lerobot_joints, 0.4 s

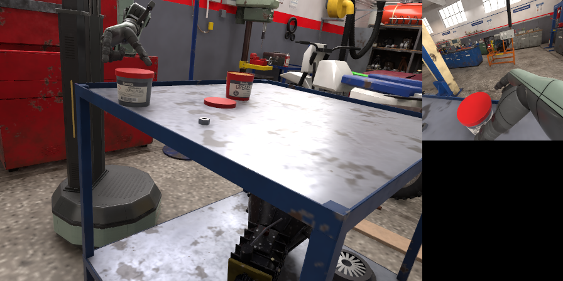R joints 65 2 115 -28 -64 88, 270 -561 999, 48 -57 -67, -74 -68 4, 82, tips 20 -13 147, 20 125 149, 8 52 89, -13 48 79. Torso joints 701. Camera 557 -1479 1092, -1 94 -33, 99 4 10
{"j1.pos": 64.7, "j2.pos": 2.3, "j3.pos": 115.0, "j4.pos": -27.7, "j5.pos": -64.2, "j6.pos": 88.4, "grip.pos": 72, "thumb_x.pos": 20.0, "thumb_y.pos": -13.2, "thumb_z.pos": 147.4, "index_x.pos": 20.0, "index_y.pos": 124.6, "index_z.pos": 148.6, "middle_x.pos": 8.1, "middle_y.pos": 52.1, "middle_z.pos": 89.1, "ring_x.pos": -13.3, "ring_y.pos": 48.1, "ring_z.pos": 79.3, "t1.pos": 700.7}

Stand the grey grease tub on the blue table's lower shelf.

{"j1.pos": 57.8, "j2.pos": -4.9, "j3.pos": 112.0, "j4.pos": -47.9, "j5.pos": -56.4, "j6.pos": 120.1, "grip.pos": 71, "thumb_x.pos": 20.7, "thumb_y.pos": -12.6, "thumb_z.pos": 147.5, "index_x.pos": 20.0, "index_y.pos": 124.7, "index_z.pos": 148.8, "middle_x.pos": 8.1, "middle_y.pos": 52.1, "middle_z.pos": 89.0, "ring_x.pos": -13.2, "ring_y.pos": 48.1, "ring_z.pos": 79.5, "t1.pos": 700.7}
